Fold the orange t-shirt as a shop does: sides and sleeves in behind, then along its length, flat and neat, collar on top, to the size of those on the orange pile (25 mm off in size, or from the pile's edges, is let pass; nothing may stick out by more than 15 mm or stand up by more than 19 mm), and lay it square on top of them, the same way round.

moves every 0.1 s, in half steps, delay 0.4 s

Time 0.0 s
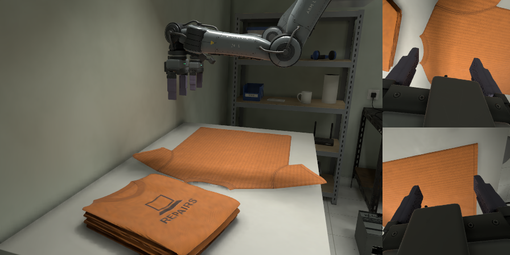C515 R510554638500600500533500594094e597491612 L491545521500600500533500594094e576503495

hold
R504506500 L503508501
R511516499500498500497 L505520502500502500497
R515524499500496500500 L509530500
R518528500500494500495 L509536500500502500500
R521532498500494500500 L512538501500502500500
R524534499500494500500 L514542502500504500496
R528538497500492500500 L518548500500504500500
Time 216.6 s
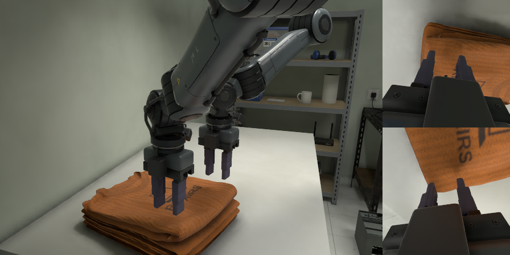C515 R522585437500600501417500556038e588487479 L492585394500600500417500556040e521481324

R502524499 L503524501
R502522499 L502522499
R500520500500500500497 L500518500
R500516500500500500496 L500516500
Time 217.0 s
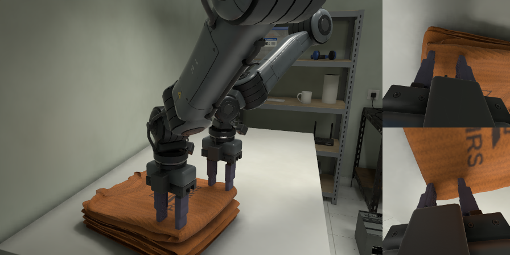C515 R523592437500600501417500556041e587488476 L493592393499600500417500556040e520482326

R502514499500500500509 L500516500
R502514499 L500514500
R500512500 L500510500
R500508500 L500508500
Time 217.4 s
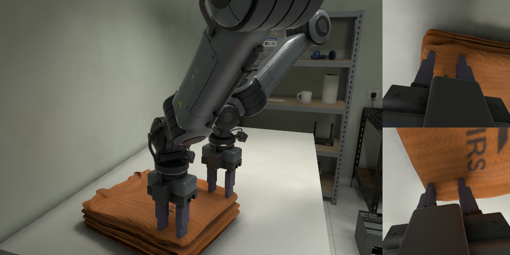C515 R523597437500600501417500556041e585488474 L493597393500600500417500556040e520483329

R501508502 L500508500
hold
hold
hold
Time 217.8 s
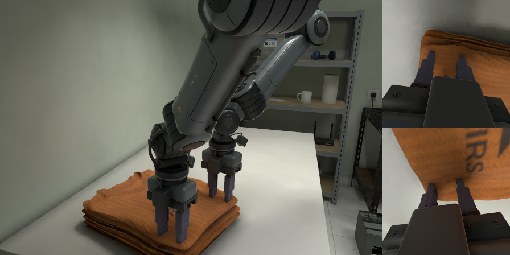C515 R523600436500600500417500556040e584489473 L493600393500600500417500556040e520484331

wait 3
R500498500 L500498500499502498500
R500494500 L500494500
R500490500 L500490500
R500486500 L500486500
R501482502 L500482500
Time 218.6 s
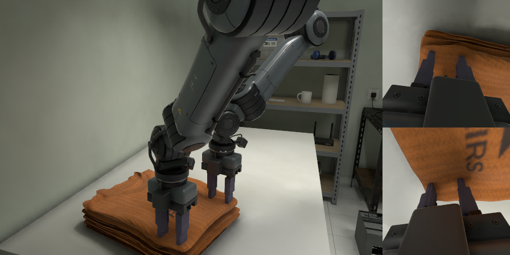C515 R523600437500600500417500556040e583489473 L493600393500600500417500556040e519485331

R500480500498500501500 L500480500
R500478500 L501478502
R500476500 L500476500
R498474501 L498474501e497492486
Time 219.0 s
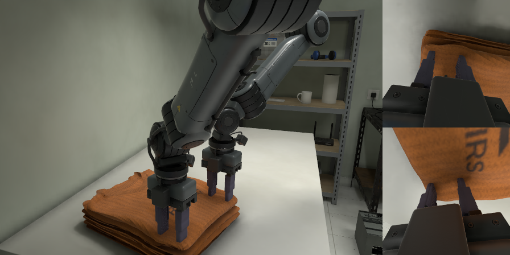C515 R523598437500600501417500556040e584489473 L493598393500600500417500556040e520484330

R496472500500500500497 L496472502500500500497e495494487
R489470506 L493470508e498496492
R483470511 L488470511e498498496
R477470512 L482472514e496502500
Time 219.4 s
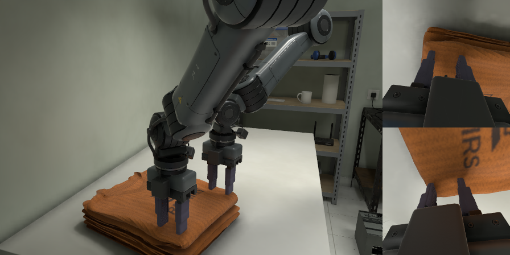C515 R523593437500600500417500556040e587488475 L493593393500600500417500556040e521483327

R474472511 L479472516
R474474511 L480474517
R477476512500500500497 L482476518500500500497
R482480509 L485480515
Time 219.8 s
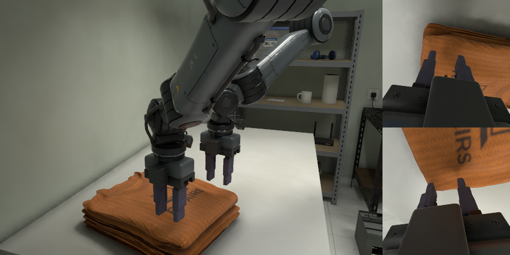C515 R521587438500600500417500556040e588487478 L492587394500600500417500556037e520481325

R486486507 L488486508
R493492504 L493492504
hold
L500500500
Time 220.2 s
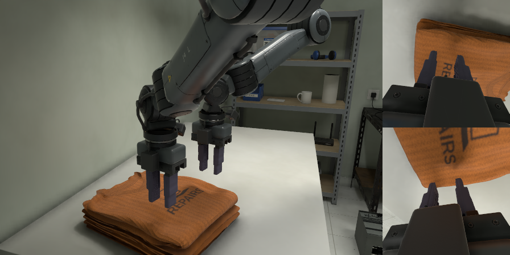C515 R516581440500600500417500556034e587487479 L487581398500600500417500556034e520482326

hold
hold
R500502500500506500500 L502500499499506498500
R502502499500512500500 L504502498499510498500
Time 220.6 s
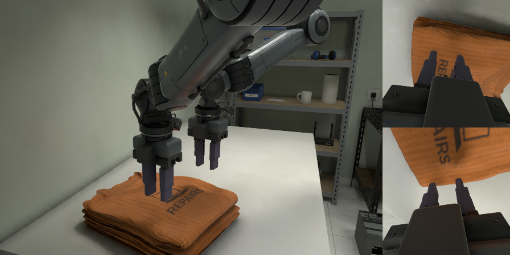C515 R514579441500600500417500556034e587487480 L486579399500600500417500556034e520482326

R505502497500514500500 L504502498500514500500
R505502497499516498503 L504502498500516500503
R504502498499516498500 L504502498499516498500
R504502498501518497504 L504502498499518498500
R506502499501520497500 L505502497499520498500
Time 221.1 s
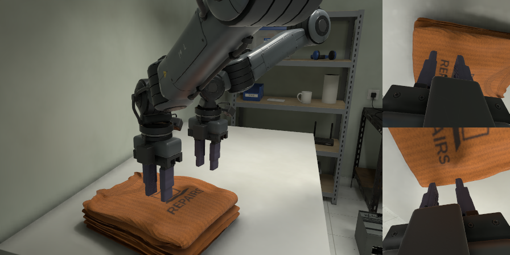C515 R514579441500600500419500559034e587487479 L486579399501600499420501560034e519482326

R506504495500522500500 L505502497499522498505
R507504496500524500500 L507504496501524497500
R505504497499526498500 L505504497502524499506
R504504495499526498500 L505504497500526500500
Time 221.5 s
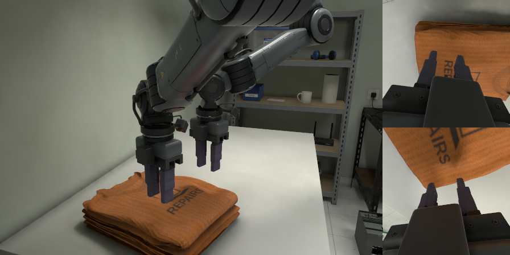C515 R515579441501600500428501569038e588487476 L487579399501600499428502569034e517482325

R504504495501528497504 L505504497499528498505
R504504495501530497500 L505504497499528498500e478500496
R504506495499530498505 L505506497499530498500
R506506495499530498500 L507506496501532497500
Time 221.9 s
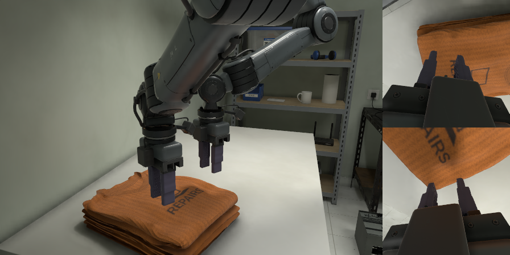C515 R516580440502600499442502581038e589487472 L488580398502600499441502581036e515482324

R505506497501532497508 L508506498500532496504
R502506495501534497500 L508506498498534496500
R502508495500534496500 L506506499500534496503
R502508495500534496500 L506508499500534496500
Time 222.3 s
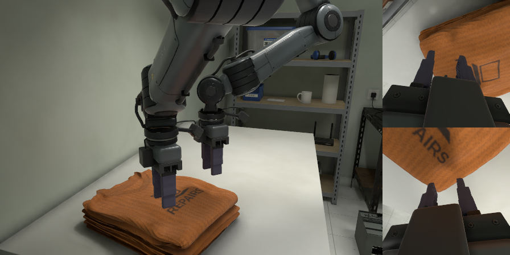C515 R517581439503600498461503592038e590486467 L489581397503600498461503592041e510482323

R503508492500534496505 L509508500500534496503
R503508492501536493500e488498459 L508510503501536493500
R500510491501536493503 L510510502501536493503e481508512
R498510492501536493500 L508510503501536493500e478508514
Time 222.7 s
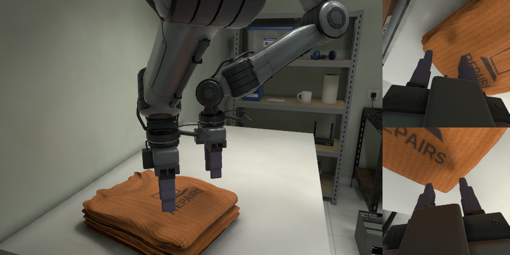C515 R518583438505600497485504599046e590485460 L491583397505600496486504599048e506483323

R500510491501536493503 L507510505501536493500
R500512491501538493500 L508512507501536493500
R500514491501538493500 L507514505499536494504
R498514492499530494500 L504514507499532494500
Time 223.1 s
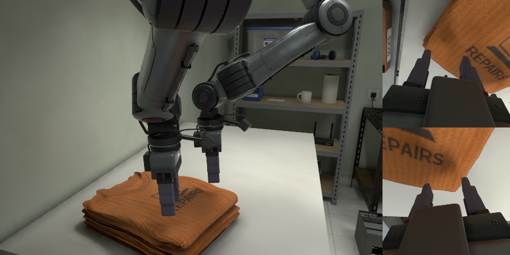C515 R519585436509600495513504599054e588485452 L493585397508600495513504599054e503484325

R497514495500522496500e484500486 L502514508499524494500
R495516498500516496500e482506500 L502516508499516494500
R491518500498510496503e481508507 L500518509499510494500
R491512500499504498500e493510522
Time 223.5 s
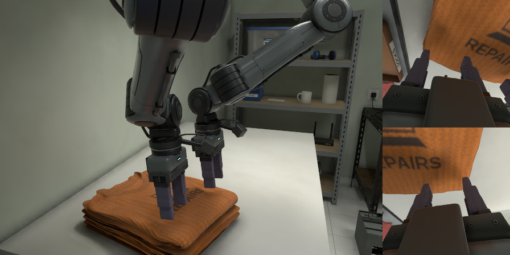C515 R518588434513599493541502591057e583484444 L494587398511599492540503592058e498486328

Re506512537 L499502503
Re511512544
Re511510544
Re508508541
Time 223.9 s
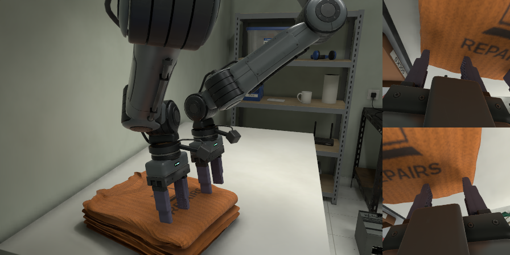C515 R517591433515598490552501585057e579485442 L495591400515598490553501585058e496488333

R496506500499502498500 L499508503499502498500
R491514500498506496500 L495516507498506496500
R487516500498506496500 L490516512
R485514506498504496500 L490514512499502498500
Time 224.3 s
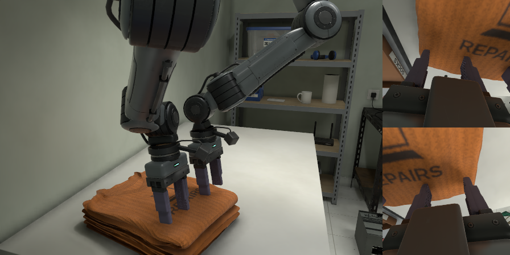C515 R517592433515598491553500585060e581487451 L495591400515598490553501585058e497488334

R484514508 L488514511
R481512512 L482514514
R479510516 L480510513
R479508516 L478508514
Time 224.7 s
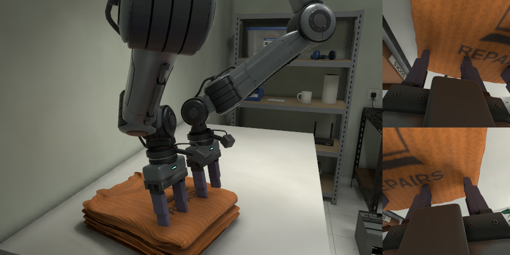C515 R515594434517598489555500583060e578488453 L494594402516598488555501583058e495489337

R480506513 L478506514
R481504515 L481502515
R482502514 L480502513
R480500513 L481502512
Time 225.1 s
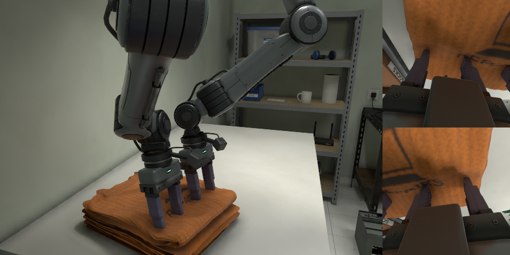C515 R511597436518598489556499583060e573489452 L490597404517598488555501583058e494490342

R481500512 L481500512
R482502514 L482500514
R482502514 L482502514
R481500512 L481502512
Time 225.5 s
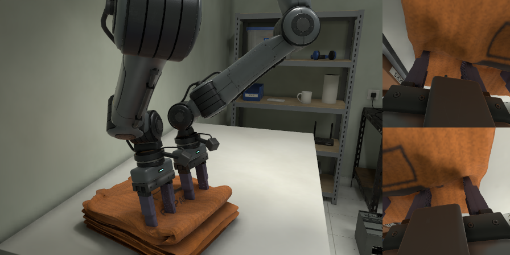C515 R507598439518598489556500583060e569490453 L486598407517598488555501583058e492491346

R483500511 L483500511
R485502510 L483500511
R484502513 L483502511
R483500511 L485502510
